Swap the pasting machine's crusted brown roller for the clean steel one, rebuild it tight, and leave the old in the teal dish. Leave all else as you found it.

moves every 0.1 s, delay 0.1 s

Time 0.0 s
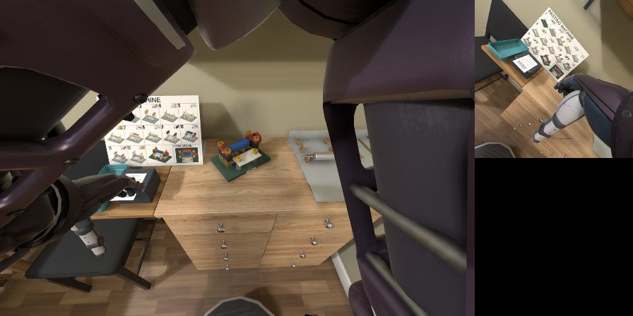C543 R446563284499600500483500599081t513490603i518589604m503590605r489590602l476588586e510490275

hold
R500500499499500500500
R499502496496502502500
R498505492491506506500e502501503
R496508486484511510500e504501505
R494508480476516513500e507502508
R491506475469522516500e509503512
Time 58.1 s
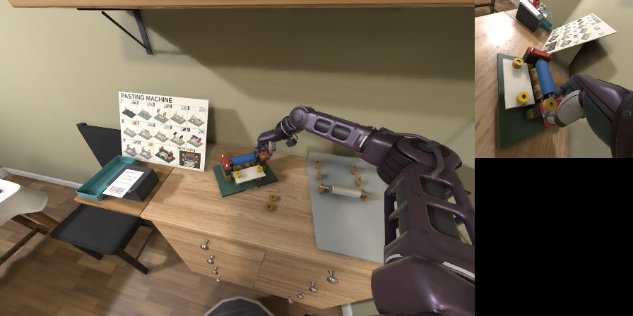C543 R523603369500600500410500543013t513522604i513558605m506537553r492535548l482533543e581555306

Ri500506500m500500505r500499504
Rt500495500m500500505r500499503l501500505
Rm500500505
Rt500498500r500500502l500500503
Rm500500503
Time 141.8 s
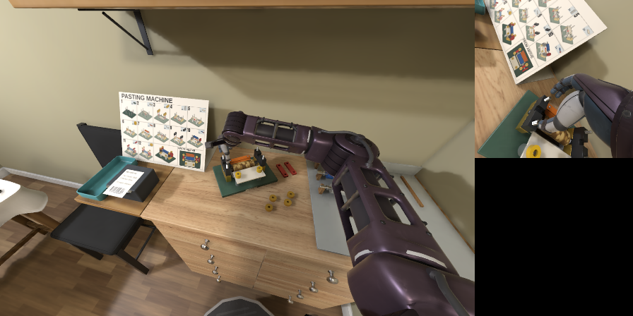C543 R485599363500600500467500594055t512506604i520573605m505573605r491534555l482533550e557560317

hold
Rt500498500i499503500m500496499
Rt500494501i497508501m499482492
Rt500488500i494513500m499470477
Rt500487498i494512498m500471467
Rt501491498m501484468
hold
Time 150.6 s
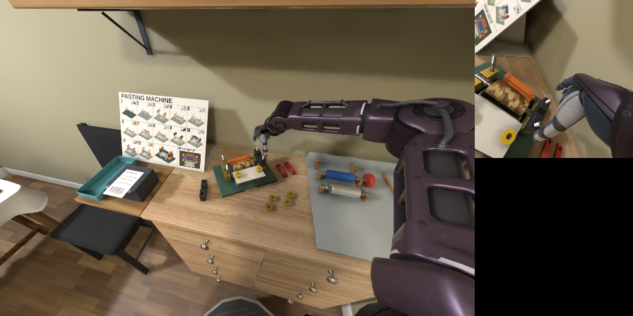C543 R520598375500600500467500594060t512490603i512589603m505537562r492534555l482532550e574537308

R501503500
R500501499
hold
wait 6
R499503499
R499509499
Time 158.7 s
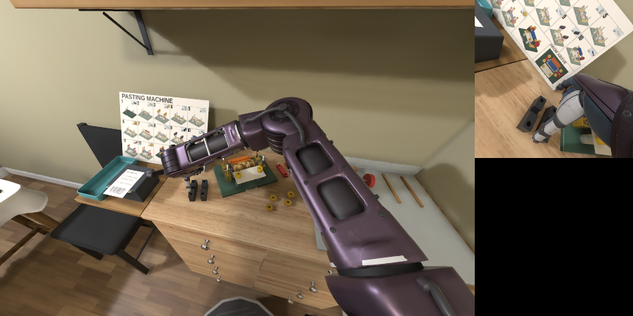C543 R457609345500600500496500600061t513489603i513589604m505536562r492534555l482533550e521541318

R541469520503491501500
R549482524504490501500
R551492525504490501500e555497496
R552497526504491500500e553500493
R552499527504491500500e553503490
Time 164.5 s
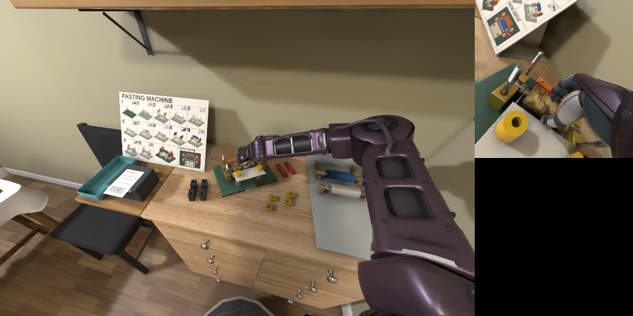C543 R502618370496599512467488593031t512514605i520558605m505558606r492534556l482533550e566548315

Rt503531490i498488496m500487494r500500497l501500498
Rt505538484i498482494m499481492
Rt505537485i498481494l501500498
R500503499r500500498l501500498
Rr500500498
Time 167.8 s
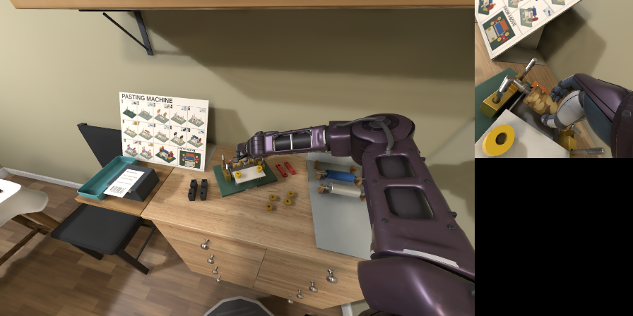C543 R502615373496599513467486593030t512515604i519558605m506558605r491536547l482535543e565547315

Rt500516497
Ri500495499
Rm500496499
hold
hold
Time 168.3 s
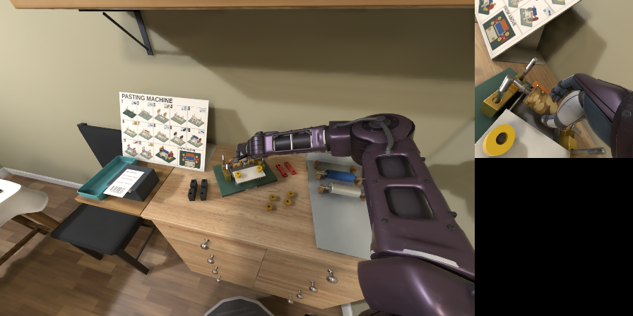C543 R502615373496599512467487593031t511515605i520558605m506558605r491536547l482535543e565547315

R499505500t501516497
Rt502524494i499491498m499491498r500500501l500500501
Rt504535488i498485496m499486495
Rt505539485i498483495m499483494
Rr500500499
Ri498483494l500500499
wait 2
R499500501
R499493500
R499480500e500484498
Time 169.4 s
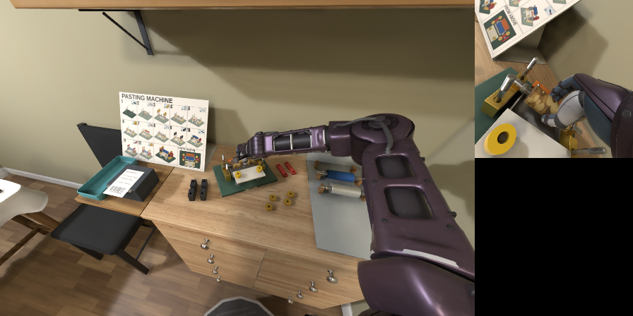C543 R502615372496599512467488594029t511516605i519558605m505558605r491536547l481535543e565547315

R499465500e503476495
R499452498e503471493
R497448494e504470491
R486459483499495499500e500474493
R474477470498490499500e495482497
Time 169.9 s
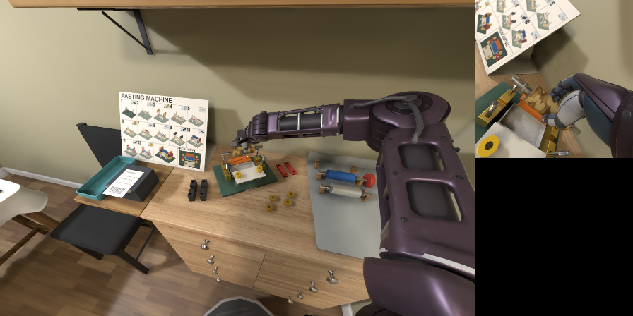C543 R501596371496599512467487593029t511516605i519558605m505558606r491536547l481535543e566536312

R466491460497486498500e490488500
R463496456496485497500e487490502
R462498454496484497500e484491503
R463498455497485498500e481492504
R466499459497486498500e480494504
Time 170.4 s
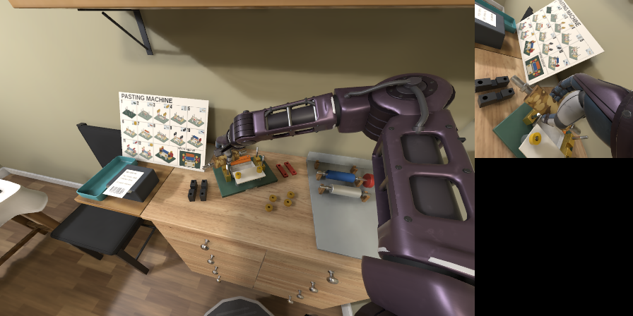C543 R484593351498600506444494583029t511516605i519558605m505558606r491536547l481535543e561529311

R469499463497487498500e481493503
R474499470497490499500e483495503
R479498475498492499500e486496502
R486499483498494499500e490497501
R492499489e494498500
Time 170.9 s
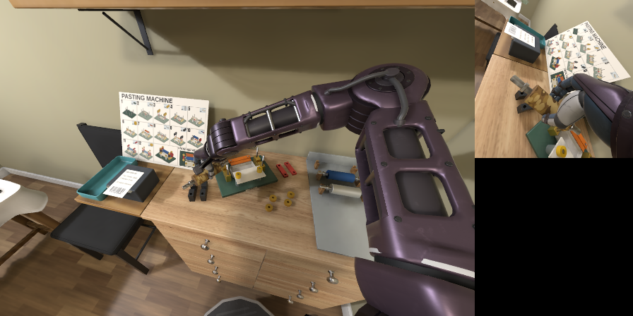C543 R472594336500600501430499571029t511516605i519558605m505558606r491536547l481535543e552527313

R496498494e497499500
Re499499500
R499498499500499500500
hold
Rm499483492
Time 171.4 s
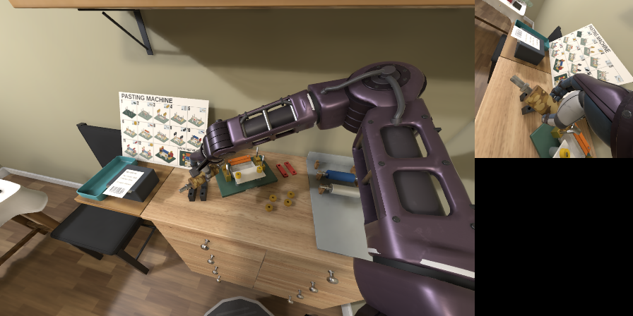C543 R470594334500600500428500570029t511516605i519558605m505558606r491536547l481535543e550526313

hold
R499498498 B501503500
B503511500
B507523500
B511535501
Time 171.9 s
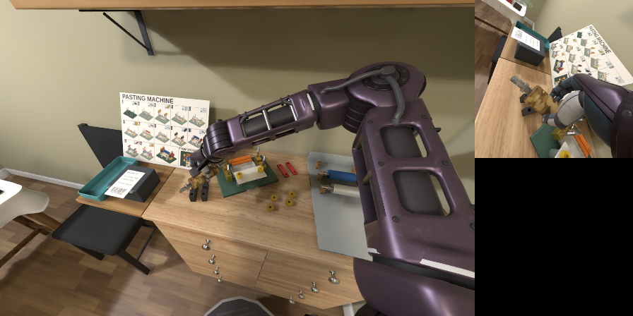C543 R470593334500600500428500570029t511516605i519558605m505558605r491536547l481535543e550526313

B514546501
B516554501
B517559501
B518561501
B519562501
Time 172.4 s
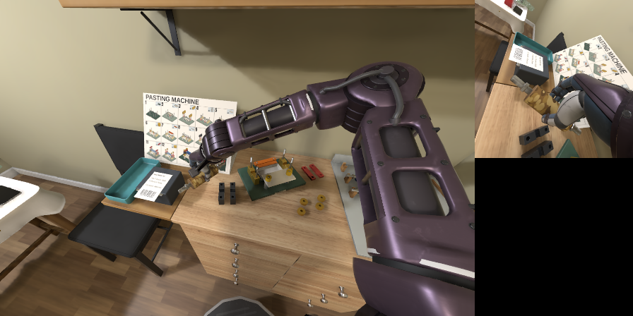C543 R470594334500600500428500570029t511516605i519558605m505558605r491536547l481535543e554526313

B518560501
B517555501
B514547501
B511538500
B508527500
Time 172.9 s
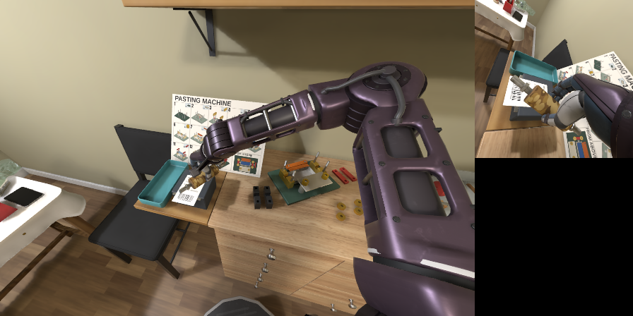C543 R471594334501600500428500570029t511516605i519558605m505558605r491536547l481535543e554526313

B505515500
hold
hold
hold
hold
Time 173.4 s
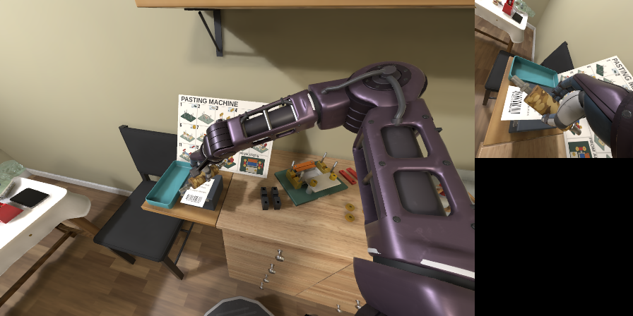C543 R470593334500600500428500570029t511516605i519558605m505558605r491536547l481535543e550526313

hold
R494499501500499500500
R491499503500497500500
R483500506500495500500
R474502510501492500500
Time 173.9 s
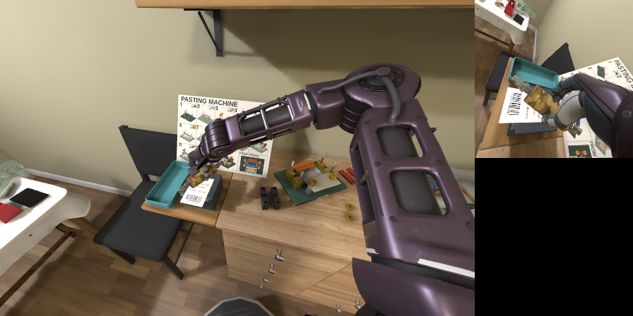C543 R468594335500600500427500568029t511516605i519558605m505558605r491536547l481535543e549527314

R464503515501489500500
R458504519501487500500
R455504520501486500500
R453504521501485500500
R453504521501485500500
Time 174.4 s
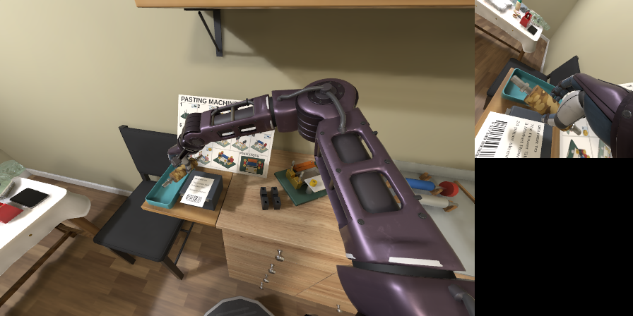C543 R450596344501600500414501551029t511516605i519558605m505558605r491536547l481535543e534533317

R455505520501486500500
R465512515501489500500
R475520510501492501500
R488523505
R496521501e494523500
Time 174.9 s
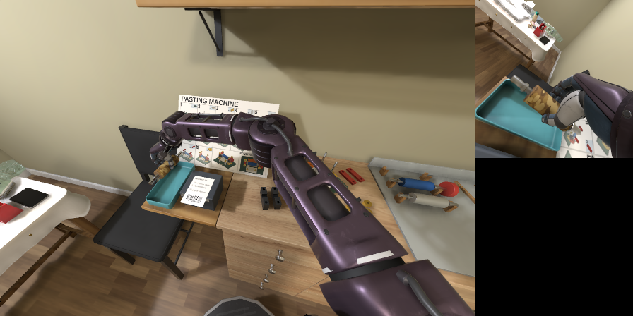C543 R432603352501600500406501534029t511516605i519558605m505558605r491536547l481535543e515549317

R501515499
R501509499
Re500506500
hold
hold
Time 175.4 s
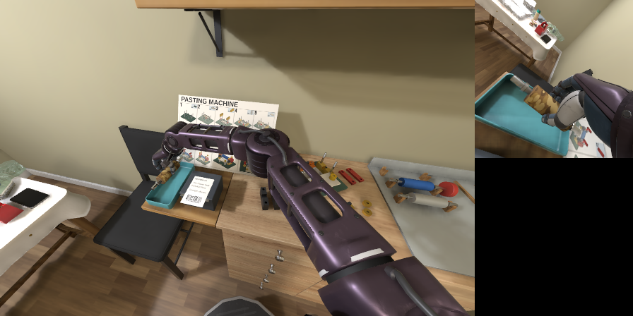C543 R432610353500600501406500533029t511516605i519558605m505558605r491536547l481535543e513557317

hold
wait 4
R501498498
hold
hold
hold
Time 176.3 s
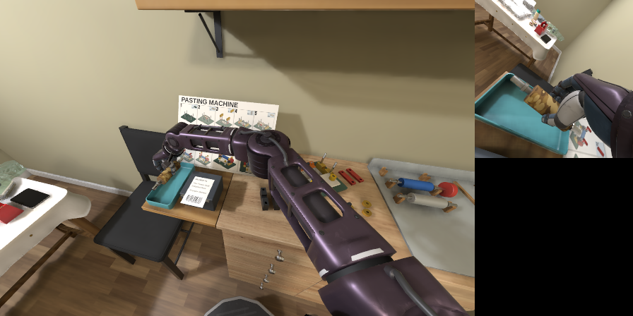C543 R432610353500600501406500534029t511516605i519558605m505558605r491536547l481535543e514558317

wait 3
R500503498501499499500
R500509497e498511500
R500516497e500518499
R500519498500499500500e499523498
R500520499e498520497
R500520498e497518497
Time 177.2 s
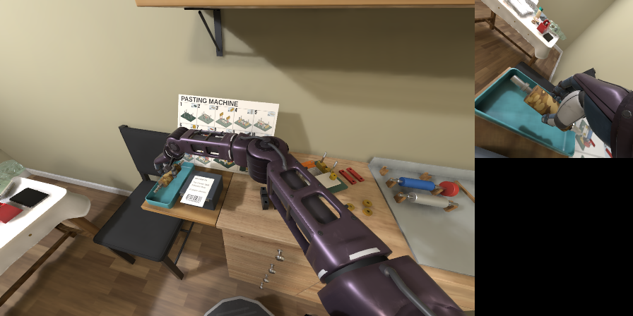C543 R432615352501600502405501532029t511516605i519558605m505558605r491536547l481535543e513563316

R500515498501500500500e499512498
R500509499e500507498
R500504499e499503499
Re498501500
hold
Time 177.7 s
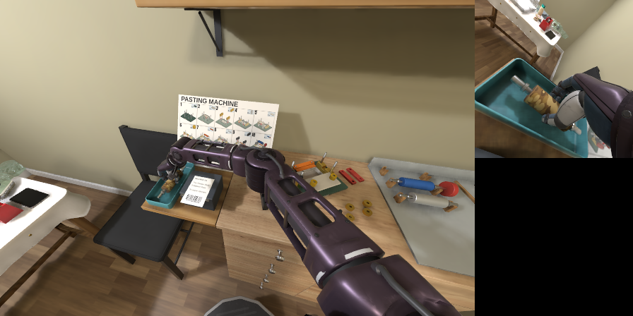C543 R432623352501600502405500532029t511516605i519558605m505558605r491536547l481535543e513569315

hold
hold
R500499499
R500500499
R500502499
R500503498
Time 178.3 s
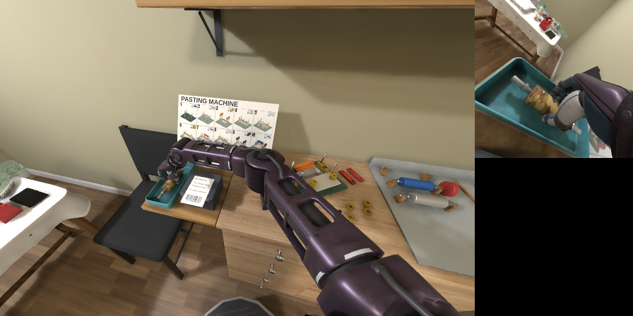C543 R432624352501600502405500532029t511516605i519558605m505558605r491536547l481535543e513569315

R500503498
R500503498
R500498499
hold
hold
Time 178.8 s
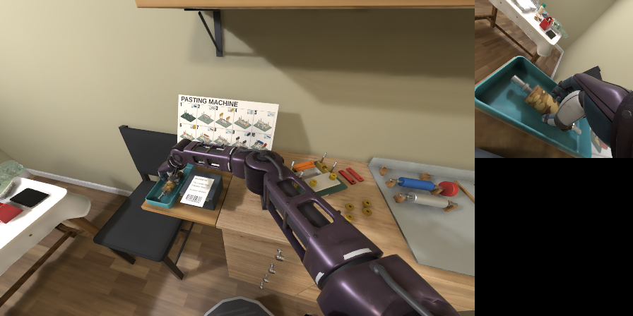C543 R432625352501600502405500532029t511516605i519558605m505558605r491536547l481535543e512570315

Ri499484495
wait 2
R500500498t505534488i499486496m499485494
Rt502515497i500494499m500493498
Rt500499500i500501500m500501500
R500499499t500497500i499503500m500502500
Rt500496500i499504500m500504500
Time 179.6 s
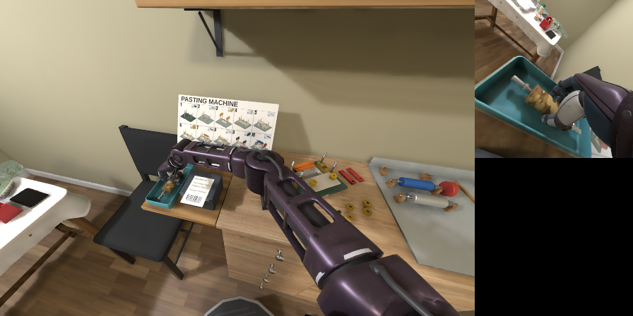C543 R432625352501600502405500532033t511515605i520560605m505560606r491536547l481535543e512570315

Rt501493499i500509500m500508499r500500502l500499503
R500500499t501496500i500506500r500499503
Rt501499500i501502500m501503500r500498506l501499505
Rt500502500
Rr500500503
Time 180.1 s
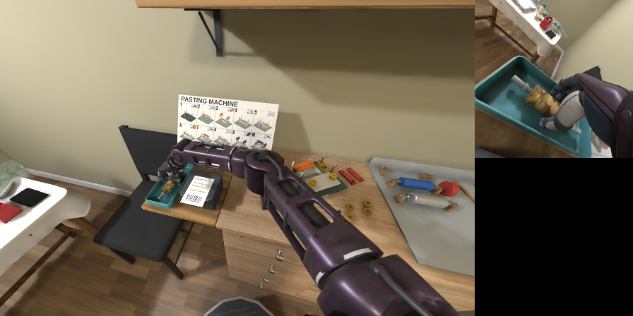C543 R432625352501600502405500532045t512509604i520567605m505567605r492534552l482533547e512570315

Rt500502500r500500502l500500501
Rr500500502l500500501
Rl500500501
Rr500500501
R500497499
R500493499
R500486499l501500501
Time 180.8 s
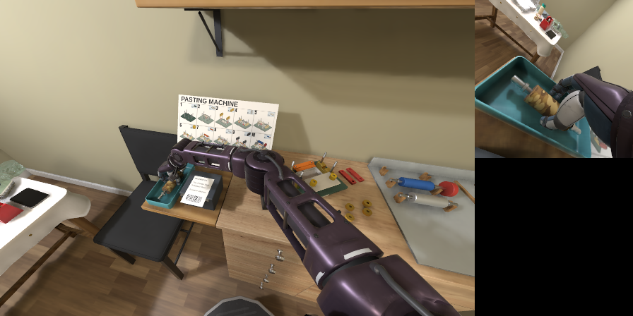C543 R432624352501600502405500532042t512512604i520566605m506567605r492534555l482533549e513570315

R500475499
R502464498
R506456496
R510455493t500497500i500504500m500504500
R515461491500502500500e521473507
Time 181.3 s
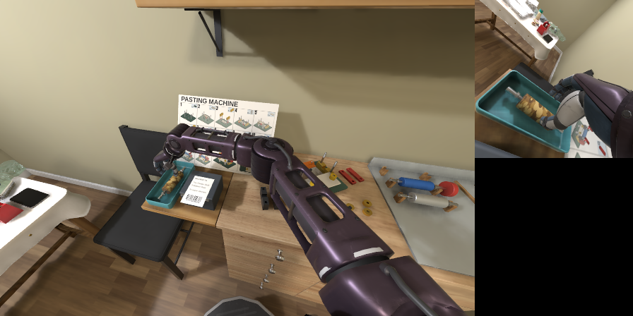C543 R434608351501600503405500532042t512512604i520566605m506567605r492534555l482533550e516563317

R518470489499505500500
R521477488499511500500
R523482486499516500500
R526487485499519500500
R529491484499519500500
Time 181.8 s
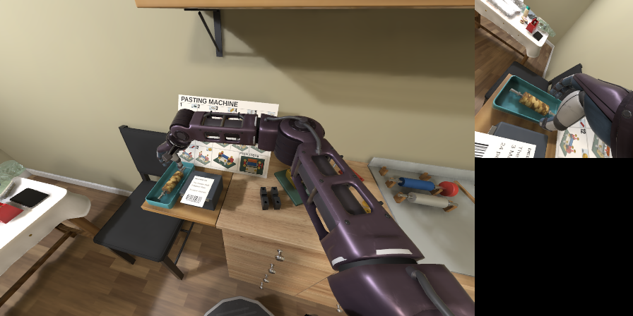C543 R444596346501600502412500548049t512509604i520570605m506570605r492534555l482533550e528551320

R532494482499519501500
R533497480499518500500
R534499480499518500500
R533500481499518500500
R529500483499515500500e521491496
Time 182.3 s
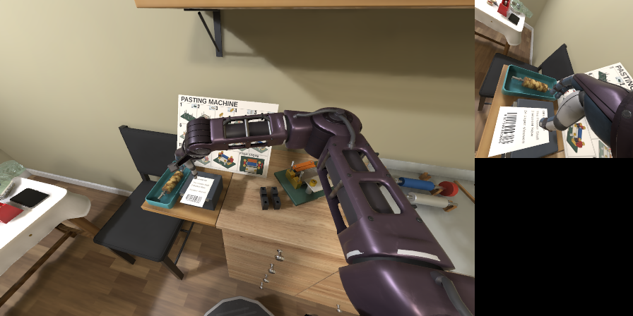C543 R460594337500600501432499573049t512509604i520570605m506570605r492534555l482533550e543546320

R522500486499512499500e514486496
R514500491499508499500e508487497
R508500494499505499500e505491498
Re502495499
hold
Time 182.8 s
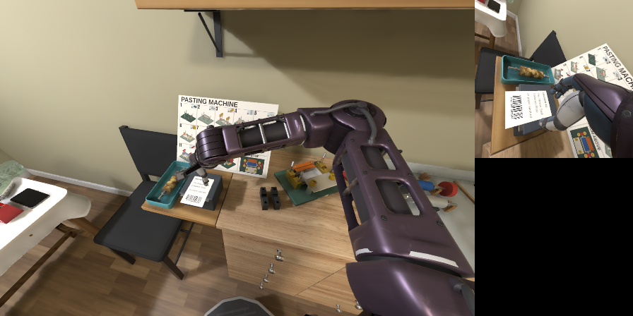C543 R469594333500600500445499583049t512509604i520570605m506570605r492534555l482533550e550542318

hold
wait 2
R498500499
hold
R498501499
R498500499
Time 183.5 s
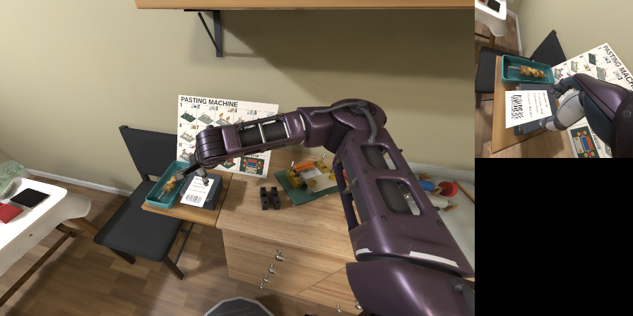C543 R469594333500600500444500583049t512509604i520570605m506570605r492534555l482533550e550541318

hold
hold
hold
B499496498
B497486495
B494475491
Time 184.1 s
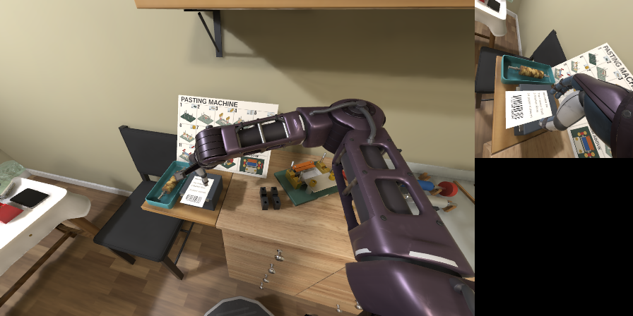C543 R469594333500600500444500583049t512509604i520570605m506570605r492534555l482533550e550542318

B491464487
B489455484
B487448482
B485443480
R500500499 B484440478
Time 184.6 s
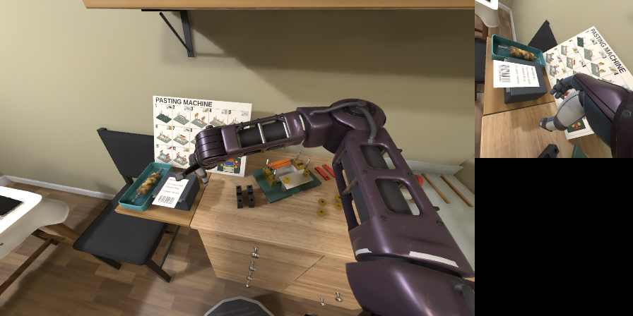C543 R469594333500600500444500583049t512509604i520570605m506570605r492534555l482533550e550541318

B484439478
B485442479
B486446480
B488452482
B490460486
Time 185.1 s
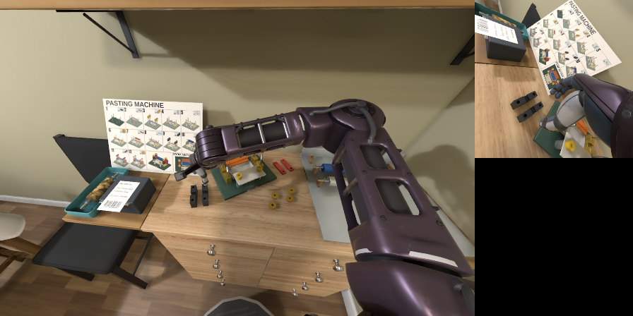C543 R469594333500600500444500583049t512509604i520570605m506570605r492534555l482533550e548542318

B493470490
B496481493
hold
hold
hold
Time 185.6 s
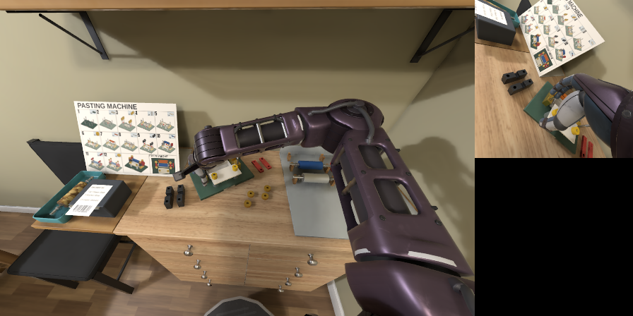C543 R468594333500600500444500583049t512509604i520570605m506570605r492534555l482533550e547542318

hold
hold
hold
hold
hold
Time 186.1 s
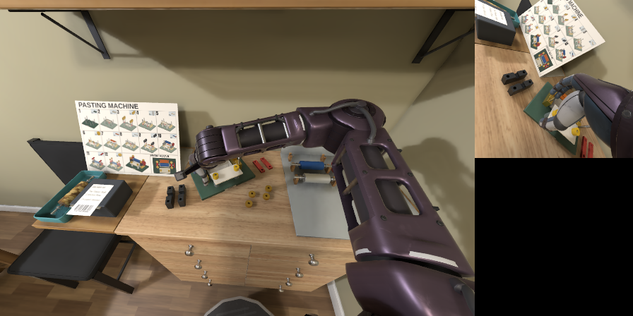C543 R469594333500600500444500583049t512509604i520570605m506570605r492534555l482533550e549542318

R503500500500501500500
R511500501500502500500
R522500503500504500500
R532501505500506500500
R543501508500508500500
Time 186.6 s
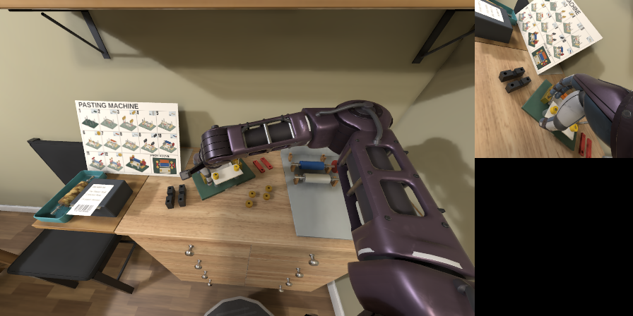C543 R473594334500600500447500585049t512509604i520570605m506570605r492534555l482533550e554542317

R551501510500509499500e543502484
R555501510500510499500e546502480
R555501510500510500500e546502476
R555501510500510500500
R555502510500510499500
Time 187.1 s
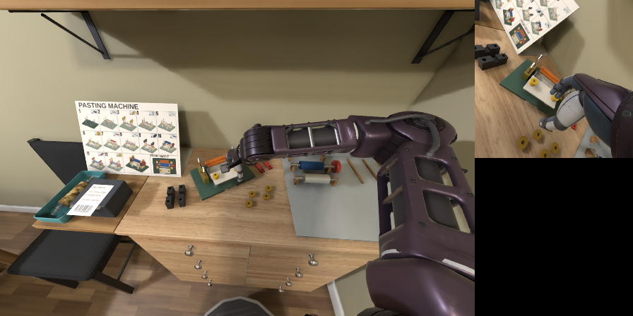C543 R498595339500600500461500592049t512509604i520570605m506570605r492534555l482533550e575544309

R556501510500510499500
R555501511500510499500
R555501511500510500500
R555502511500510500500e528505467
R556501511500510499500
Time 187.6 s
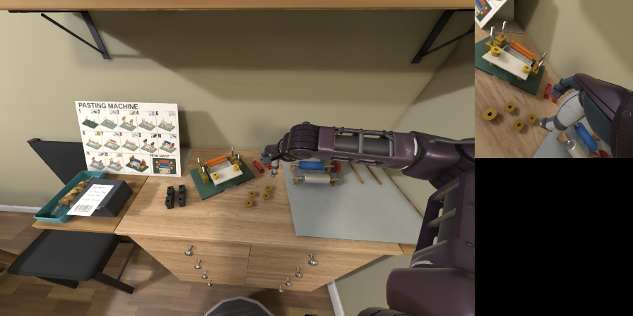C543 R526596344500600500477500597049t512509604i520570605m506570605r492534555l482533550e594548294

R555501510500510499500
R555501510500511499500
R556502511501511500500
R555502511501510499500
R553504510500510499500
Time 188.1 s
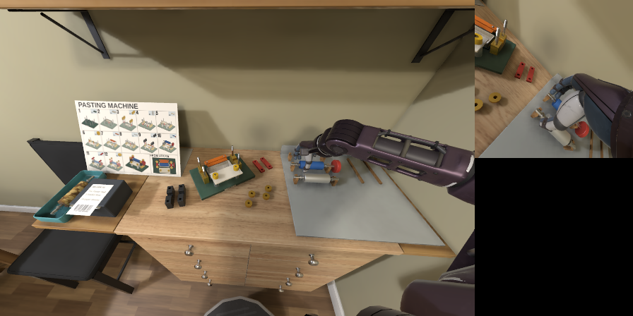C543 R555597350499600500495500600049t512509604i520570605m506570605r492534555l482533550e604551279

R543513508500508499500
R531524506500506500500
R515529503
R504526501
R499520499
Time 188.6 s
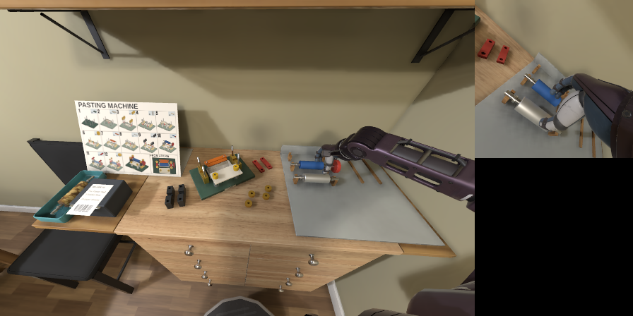C543 R574605354500600500506500600049t512509604i520570605m506570605r492534555l482533550e607554273

R499512499
R499505499
hold
hold
hold
